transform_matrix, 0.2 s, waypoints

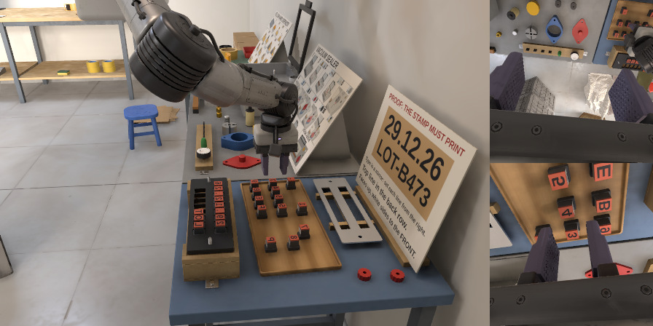R 369 -316 88, 0 0 -100, -100 -8 1, 33. L 444 -63 483, 0 0 -100, 0 -100 0, 94. Base. Camera 274 -1141 546, 3 88 -48, 100 -3 0
right matrix: 0.078 -0.997 -0.005 0.369 -0.997 -0.078 -0.003 -0.316 0.002 0.005 -1.000 0.088; gripper: 0.033
left matrix: 1.000 0.000 0.000 0.444 0.000 -1.000 0.000 -0.063 0.000 0.000 -1.000 0.483; gripper: 0.094
base: 0.000 0.000 0.000

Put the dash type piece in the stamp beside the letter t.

right matrix: 0.087 -0.996 -0.004 0.403 -0.996 -0.087 -0.003 -0.285 0.003 0.004 -1.000 0.068
